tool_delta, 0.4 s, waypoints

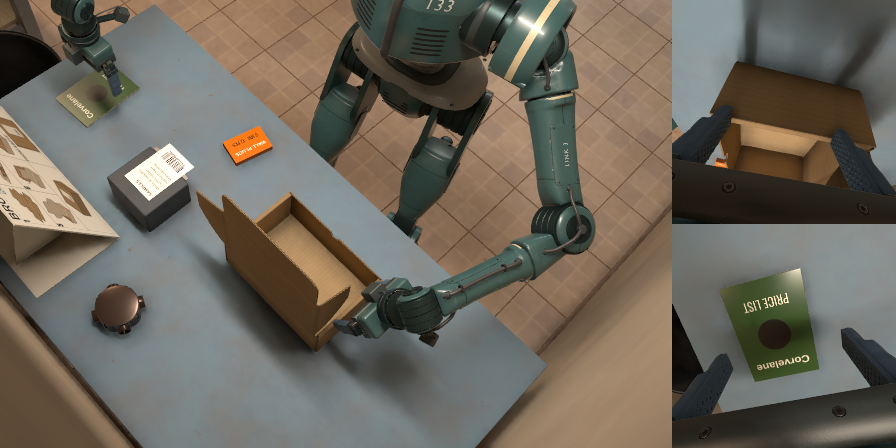R -386 1273 964, 1 100 2, 74 0 -67, 110. L 163 1265 463, -34 88 34, -71 0 -71, 100. Base. Camera 1359, 8 89 44, 100 -9 0

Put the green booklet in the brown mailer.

R500486508501500499500 L502500505500501500501 B500500500
